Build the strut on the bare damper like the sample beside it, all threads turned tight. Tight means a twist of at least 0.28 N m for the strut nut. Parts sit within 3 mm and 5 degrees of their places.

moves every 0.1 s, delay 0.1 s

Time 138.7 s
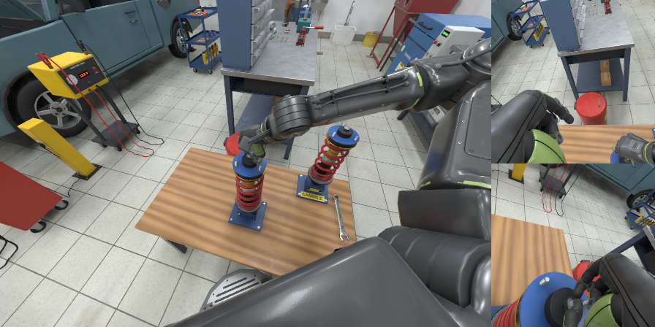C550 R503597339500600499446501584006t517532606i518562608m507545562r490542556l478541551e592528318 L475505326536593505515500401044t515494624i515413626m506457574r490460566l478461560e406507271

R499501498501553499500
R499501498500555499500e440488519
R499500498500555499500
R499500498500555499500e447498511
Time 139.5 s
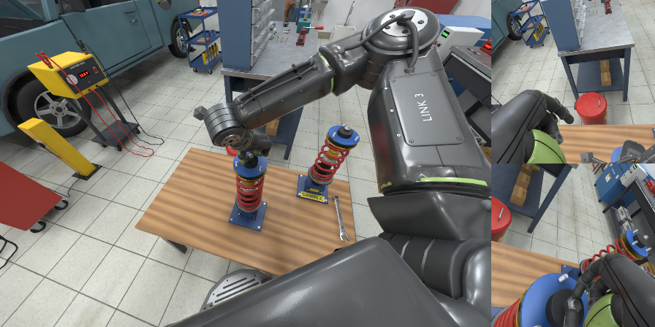C550 R504597339499600500566500575006t517532606i518562608m507545562r490542556l478541551e557523329 L475505326536593505515500401044t515494624i515413626m506457574r490460566l478461560e407507271

hold
Rt501503499i501495498
Rt500501500i500499500
Rt500498500i500502500
Rt500495501i500504500
Rt500495500i500505499
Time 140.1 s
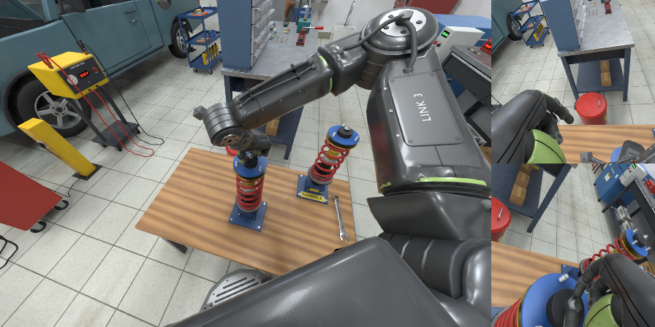C550 R503597339499600500566500575008t517531606i518563609m507545562r490542556l478541551e557523329 L475505326536593505515500401044t515494624i515413626m506457574r490460566l478461560e407507271

Ri499504500m500500501r500500501
Ri499502500m500499505r500498503l500499504
Rm500498507r500498506l500499503
R500499498500496500500m500498508r500499504l500498506
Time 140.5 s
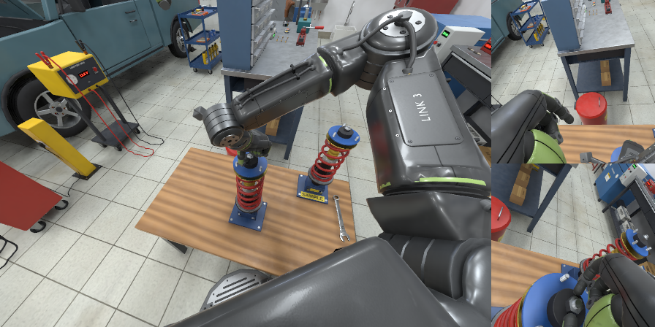C550 R503598339500600500566500575014t517527606i517568608m507544565r490541558l478541553e557523329 L475505326536593505515500401044t515494624i515413626m506457574r490460566l478461560e407507270

R500499499500488500500m500500506r500500503
R500499500500475500500m500501504r500500502l501499504
R501499500500460500500m500501503r500500502e534500494
R501499499500450500500i500500499r500500502
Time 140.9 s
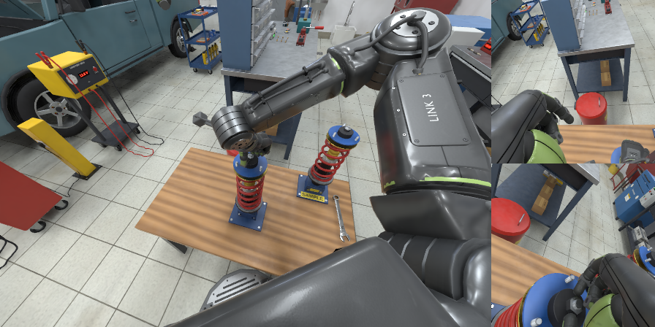C550 R503598339500600500543501590014t517527606i517568608m507543573r490540563l479539558e561523329 L475505326536593505515500401044t515494624i515413626m506457574r490460566l478461560e407507270

R501499499500446500500r500500502l500500501e554507486
R501499499500447500500r500500502
R500499499500449500500
R499499500500452500500e541509480
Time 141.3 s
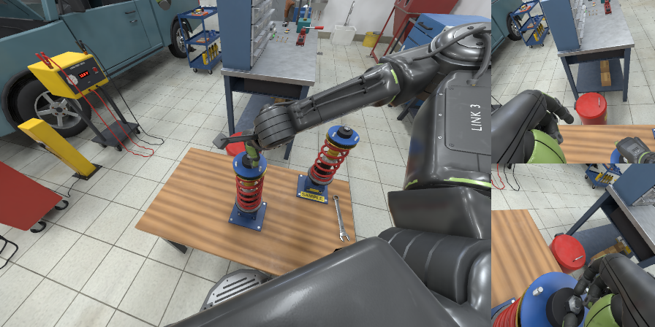C550 R503598339501600499466501594014t517527606i517568607m507544574r490540565l479539560e582525323 L475505326536593505515500401044t515494624i515413626m506457574r490460566l478461560e406507271

R499498500500457501500
R499498499500462501500e519502487
R499499499500464500500
R499499500500466500500e507509498
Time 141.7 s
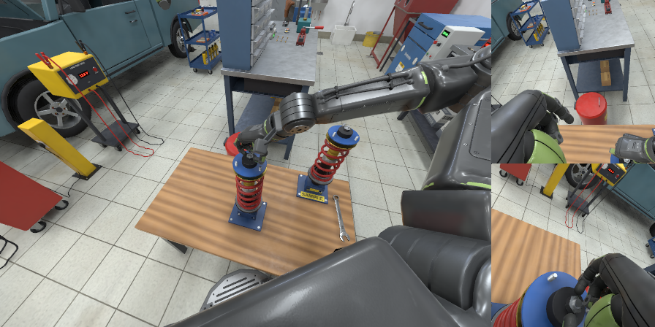C550 R503597339501600500414501551014t517527606i517568607m507544574r490540566l479539560e596528315 L475505326536593505515500401044t515494624i515413626m506457574r490460566l478461560e406507271

R499499500500467501500
R499499499500467500500
R499499499500465500500
R499499498500462500500
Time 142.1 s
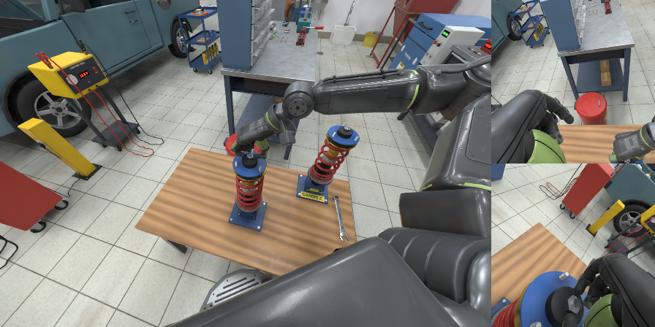C550 R503597340500600500400500504014t517527606i517568607m507544574r490540566l479539560e596534317 L475505326536593505515500401044t515494624i515413626m506457574r490460566l478461560e406507270

R499499498500459500500
R498499498500454500500
R498499498500448500500e465510522
R499499498500446500500
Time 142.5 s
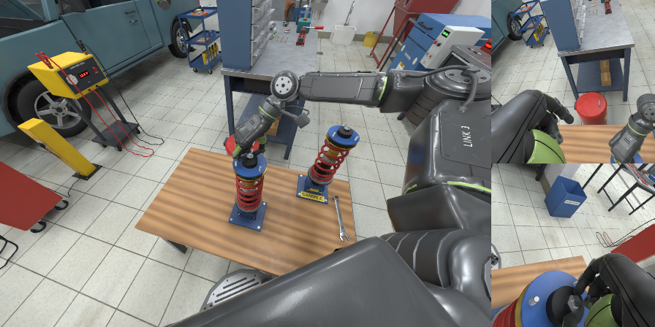C550 R503597339500600500420500440014t517527606i517568607m507544574r490540566l479539560e586540325 L475505326536593505515500401044t515494624i515413626m506457574r490460566l478461560e406507270

R499498498500445500500e455505520
R499499497500445500500
R499499497500445500500e453498513
R500500498500446499500
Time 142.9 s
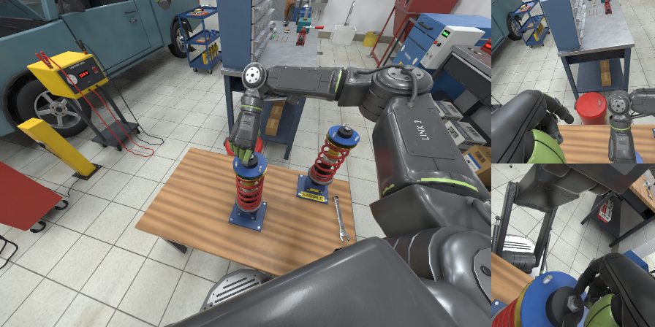C550 R502597339499600499489499401014t517527606i517568607m507544574r490540566l479539560e567541332 L475505326536593505515500401044t515494624i515413626m506457574r490460566l478461560e407506270

R500498499501451499500
R500499499501471499500
R501499499501490499500
hold
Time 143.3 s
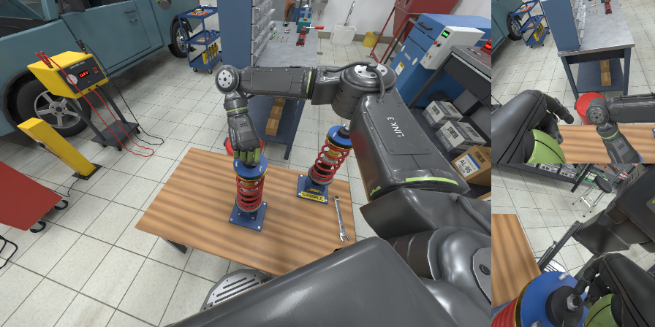C550 R503597339500600499535499406014t517527606i517568607m507544574r490540566l479539560e558541334 L475505326536593505515500401044t515494624i515413626m506457574r490460566l478461560e407506270

hold
R500499499
Ri500499500
Rt501504500i501495500
hold
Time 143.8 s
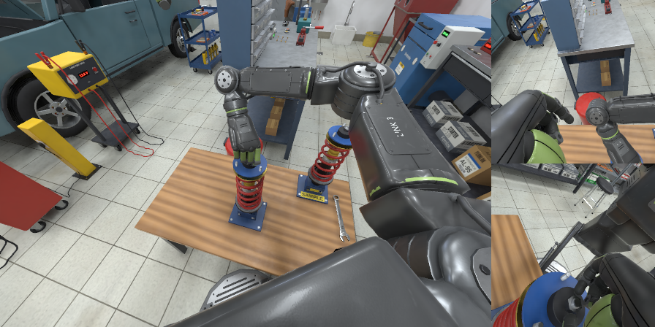C550 R503597339500600500535500406014t517527606i517567607m507544574r490540566l479539560e558541334 L475505326536593505515500401044t515494624i515413626m506457574r490460566l478461560e407506270

Ri501495500
Rt500502500i500499500
Rt500502500i499501500
Rt500498500i500499500
Rt500500499i500496498m500500499r500500499l500500499
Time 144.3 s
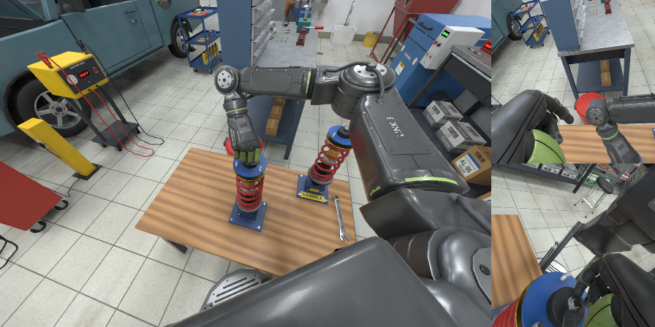C550 R503597339500600500535500406008t517530606i518563608m507544574r490540566l479539560e558541334 L475505326536593505515500401044t515494624i515413626m506457574r490460566l478461560e407506270

Rt500503498i501493497m500500497r500500497l501500497
Rt500505498i501493497
Rm500500497r500500497l501501497
R500499500500514500500t501505498i502492497m500500497r500500497l501500497e507499499
R500499500500535500500m500500497l500500498
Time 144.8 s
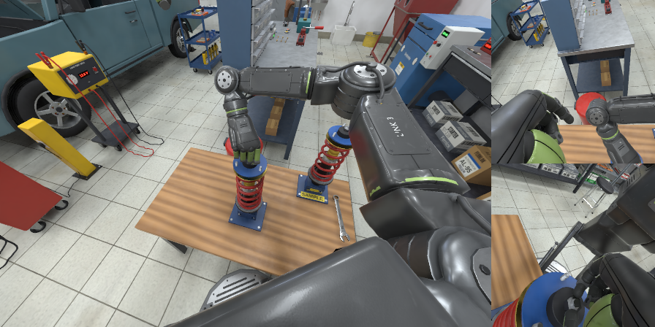C550 R503597339500600500535500406006t517532605i518562607m507544571r490540562l479539557e558541334 L475505326536593505515500401044t515494624i515413626m506457574r490460566l478461560e407507270

R500499500500548500500i501492497m500500497r500500497l500500498e536500493
R501499499500552500500t500505498m500500497l500500498
R501500499501553500500m500500497r500501497l500501498e544499487
R501500499501553500500
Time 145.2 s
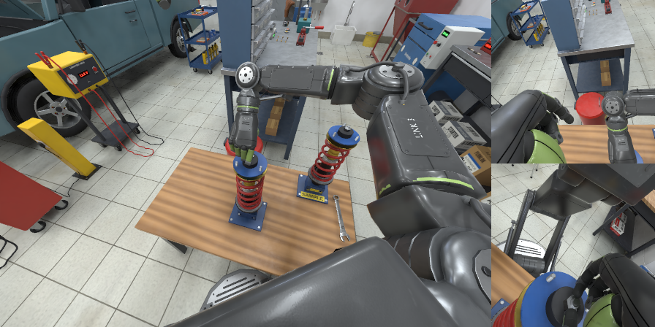C550 R503597339500600500464500407006t518532606i518562608m507544567r491540559l479539553e575541329 L475505326536593505515500401044t515494624i515413626m506457574r490460566l478461560e407506270

R501500498500553501500m500500497l500501498e545496480
R501500498500553501500r499501499
R501500498500550500500
R500500498500546500500m500501499r499501499l500501499e525485481
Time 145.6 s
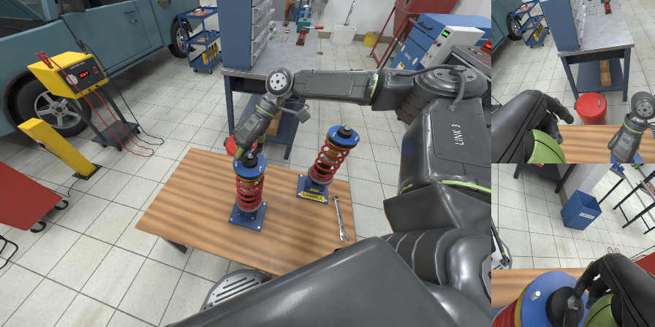C550 R503597339500600500413500451006t517532606i518562608m507544564r490541557l479541551e589539323 L475505326536593505515500401044t515494624i515413626m506457574r490460566l478461560e407507270

R500500497500542500500
R500500497500538501500e510480487
R500500497500534500500r500502500
R500500496500532499500e502491496
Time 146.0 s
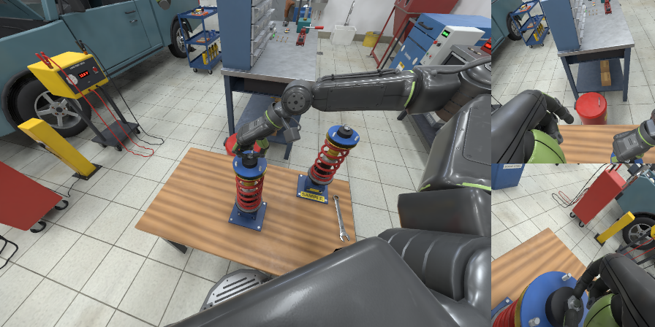C550 R503597339500600500401500512006t517532606i518562608m507545563r490542556l478542551e597532316 L475505326536593505515500401044t515494624i515413626m506457574r490460566l478461560e406507270

R499500496500532499500e500506502
R499500496500534500500e499515506
R499500496501536500500e493519511
R499500497501541500500e483515516
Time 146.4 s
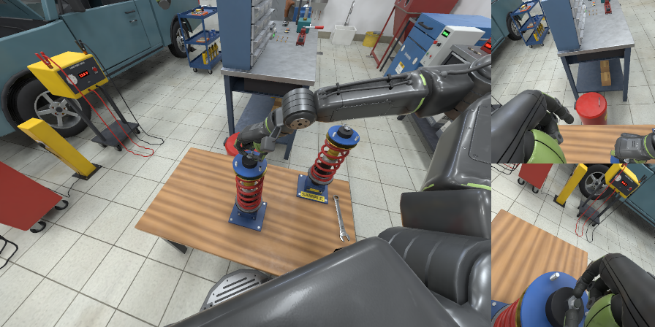C550 R503597339500600499418501557006t517532606i518562608m507545563r490543556l478542551e597533316 L475505326536593505515500401044t515494624i515413626m506457574r490460566l478461560e407506270

R499500497501546500500
R498500497500550500500
R498500497500552500500e447490524
R498500497500552499500e442485520
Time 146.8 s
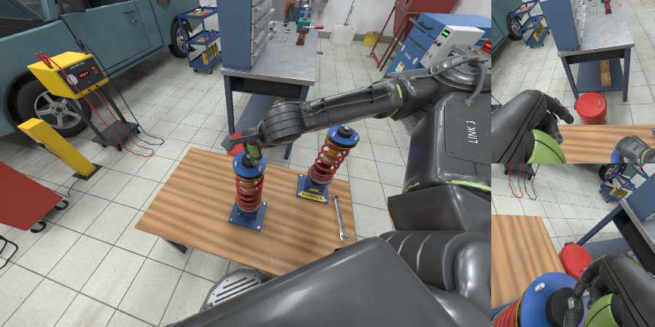C550 R503597339499600499471501596006t517532606i518562608m507545563r490543556l478542551e586535324 L474505326536593505515500401044t515494624i515413626m506457574r490460566l478461560e406506270

R498500497500552499500
R498500497500553499500e443483508
R498500498500552499500e446472500
R498499498501537498500e462479498
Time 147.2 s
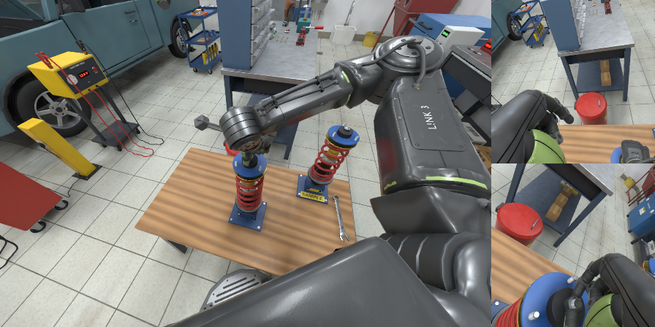C550 R503598339499600499547502588006t517532606i518562608m507545563r490543556l478542551e563529330 L475505326536593505515500401044t515494624i515413626m506457574r490460566l478461560e407507270

R498499498501517499500
hold
hold
Rt502504499
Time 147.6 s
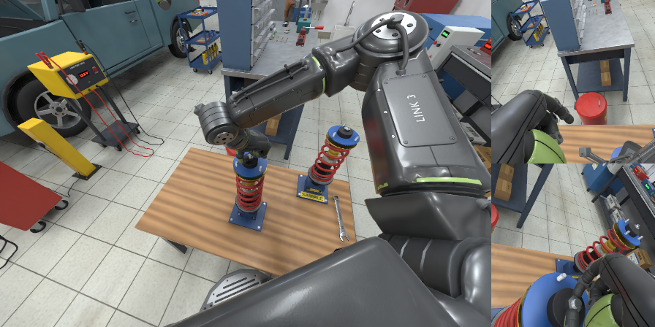C550 R503598339499600500574500567006t517532605i518562609m507545563r490543556l478542551e554524330 L475505326536593505515500401044t515494624i515413626m506457574r490460566l478461560e407507270

Rt501502499i501496498
Rt500499500i500501500
Rt500497500i500503500
Rt499495500i499505500
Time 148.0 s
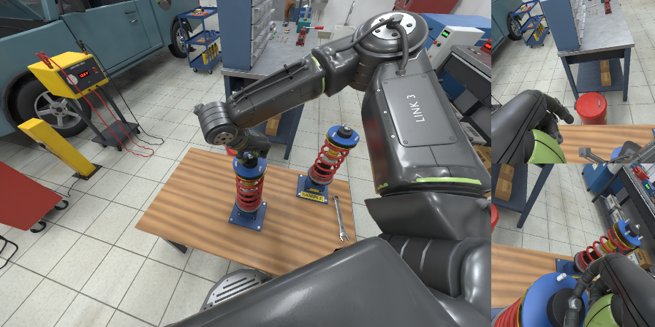C550 R503598339499600500574500567006t517532605i518563609m507545563r490543556l478542551e554524330 L475505326536593505515500401044t515494624i515413626m506457574r490460566l478461560e407507271

hold
Rt500498500m500500501r500499501l500500501
Rm500499505r500498503l500499503
Rt501499501i500500499m500498507r500496505l501497504
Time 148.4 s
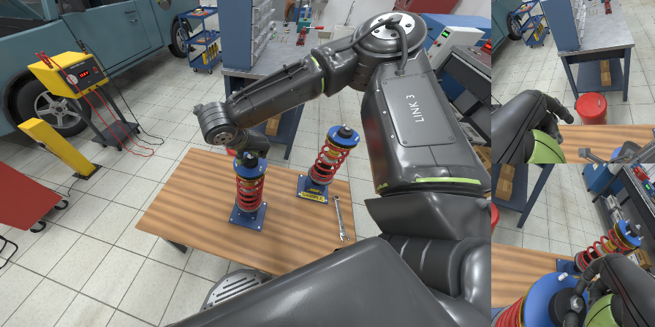C550 R503598338500600500574500567014t516528605i517568609m507545563r490543556l478542551e554524330 L475505326536593505515500401044t515494624i515413626m506457574r490460566l478461560e407507270

R500499499500493500500m500499507r500498506l500499504
R500499499500484500500m500500506r500500504l500500502
R501499499500470500500r500501503l501500502
R501499499500456500500m499500503r500500502l501500502e535498494
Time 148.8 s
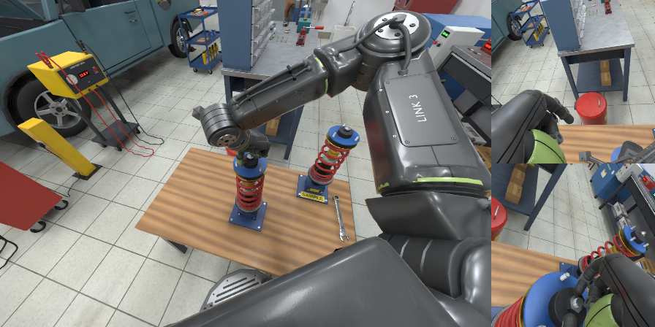C550 R503598338500600500561500579014t517527606i517568608m507543572r490541563l478540555e559523329 L475505326536593505515500401044t515494624i515413626m506457574r490460566l478461560e407507270

R501499499500448500500r500500502
R502499499500446500500r500500502l500500502e554504486
R501499500500446500500
R500498500500446500500l500500502
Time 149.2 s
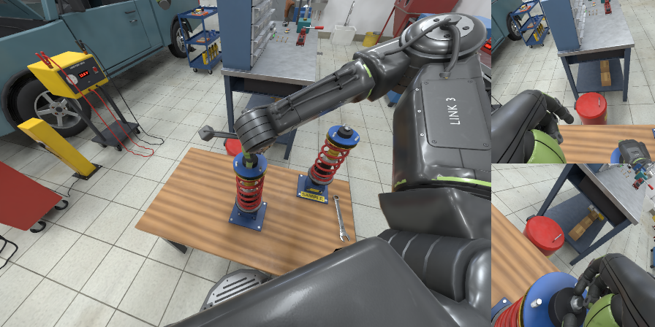C550 R503598339500600499500501600014t517527606i517568608m506543574r490541565l479540558e575524326 L475505326536593505515500401044t515494624i515413626m506457574r490460566l478461560e407507270

R500499500500451500500e545513480
R500499500500457501500e529505482
R499499499499461501500
R499498500500464500500
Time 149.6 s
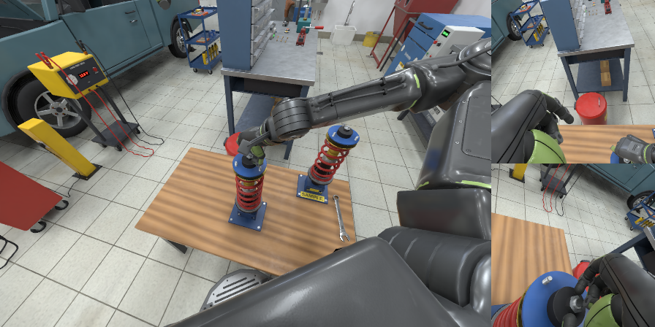C550 R503598339501600500432501574014t517527606i517568608m506543574r490541566l478540559e593528318 L475505326536593505515500401044t515494624i515413626m506457574r490460566l478461560e406507270

R499498500500466500500
R499499500500467500500e505513501
R499499500500467501500
R499499499500466500500
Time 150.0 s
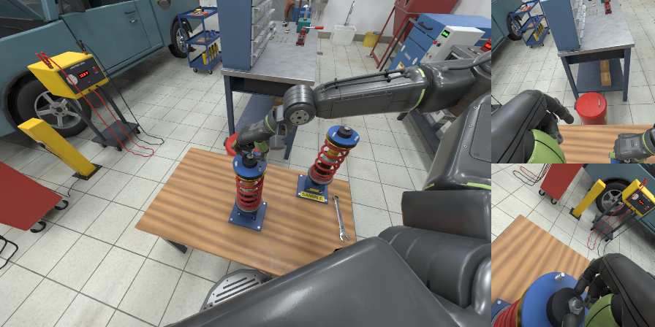C550 R503597339500600499405500531014t517526606i517568608m506543574r490541566l478540559e597531316 L475505326536593505515500401044t515494624i515413626m506457574r490460566l478461560e407507271

R499498498500464500500
R498499498500460500500
R498499498500454500500
R498499498500449500500e467508521
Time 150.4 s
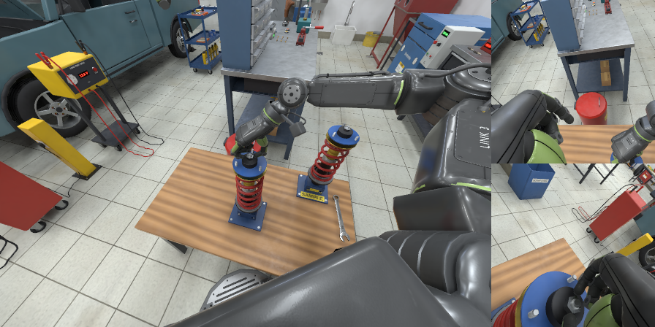C550 R503597339500600500403500478014t517526606i517568608m506543574r490541566l478540559e593538320 L475505326536593505515500401044t515494624i515413626m506457574r490460566l478461560e406507270

R498499498500447500500
R498499498500446500500
R499499497500446500500e453504518
R500499497500446500500
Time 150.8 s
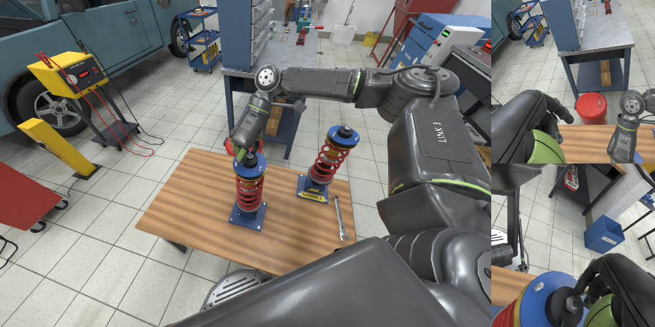C550 R502597339500600500446500416014t517526606i517568608m506543574r490541566l478540559e578541329 L475505326536593505515500401044t515494624i515413626m506457574r490460566l478461560e407506270

R500499498500446500500e455498510
R500500498500456499500
R500499499501477499500
R501499499
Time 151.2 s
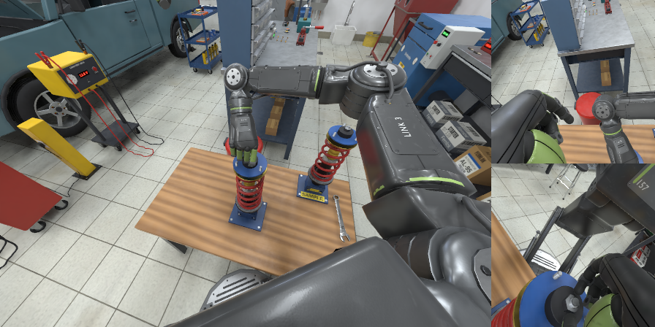C550 R502597338499600499518499402014t517526606i517568608m506543574r490541566l478540559e561541333 L475505326536593505515500401044t515494624i515413626m506457574r490460566l478461560e407506270

hold
hold
hold
Rt501505500i501495500
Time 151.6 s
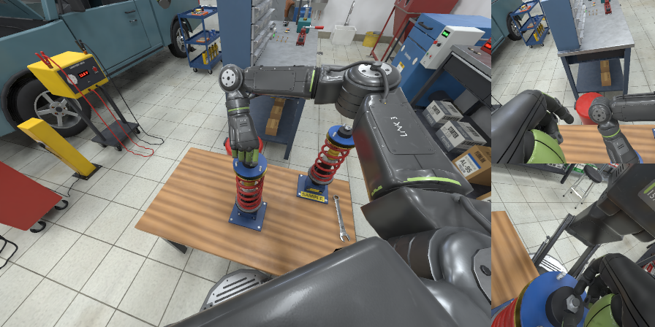C550 R502597338500600500524500403014t517526606i517568608m506543574r490541566l478540559e559541333 L475505326536593505515500401044t515494624i515413626m506457574r490460566l478461560e407506270

hold
Rt500504500i500495500
Ri500496500
Rt500501500i500499500
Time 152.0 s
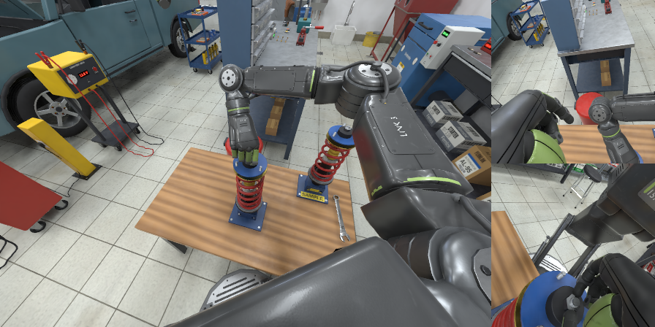C550 R502597338500600500524500403007t517531607i518563608m506543574r490541566l478540559e560541333 L475505326536593505515500401044t515494624i515413626m506457574r490460566l478461560e407506270

Rt500499499i501498499
Rt500501498i501495497m500500498r500500497l501500498
Rt500504497i501493496m501500497
R500499499500502500500m501500497r500500497l501500497
R500499499500519500500t501505498i501492497m500500497r500500497
R500500500500538500500m500500497l500500498e528501495
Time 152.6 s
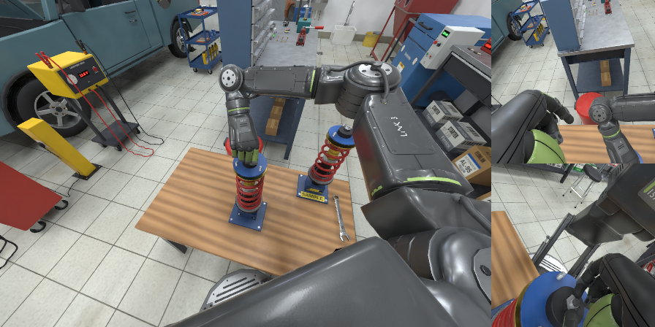C550 R502597339500600500523500403006t517532605i518562607m507543571r490541563l479540557e560541333 L475505326536593505515500401044t515494624i515413626m506457574r490460566l478461560e407506270

R500500500500548500500m500500497r500500497l500500498
R501500500500551500500t500505498m500500497l500500498e540499489
R501500499500552500500m500500497r500501497l500501498
R501500499501551500500e543497482
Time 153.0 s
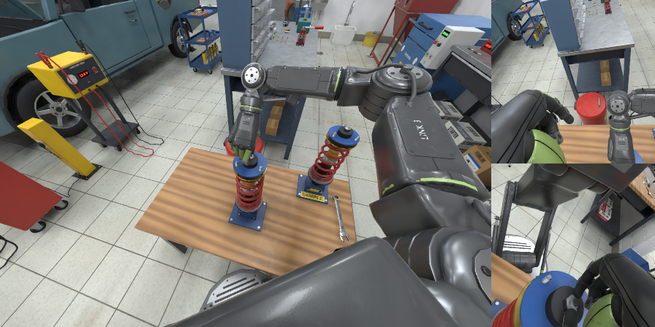C550 R502597339500600500459500409006t518532606i518562608m507543568r490540560l479540555e574541330 L475505326536593505515500401044t515494624i515413626m506457574r490460566l478461560e407506270

R501500499501551500500m500500497r500501497l500501498
R501500499500551500500e535491479
R501500498500546501500
R501500498500542500500m500501499r500501499l500501499e520483483
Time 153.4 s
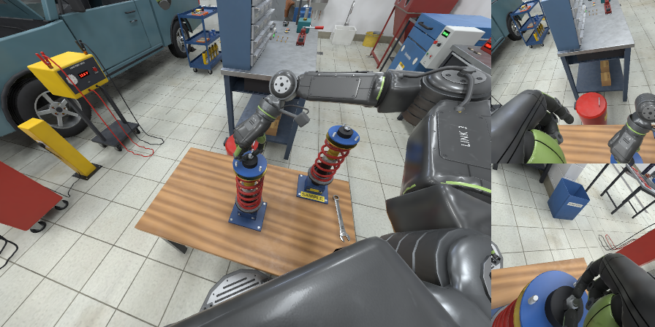C550 R503597340500600500407500463006t517532606i518562608m506543564r490541557l478541552e591539322 L475505326536593505515500401044t515494624i515413626m506457574r490460566l478461560e407506270

R501500498500538500500
R500500497501535500500e506480490
R500501497501533500500e503488494
R500501496500532499500e503501499
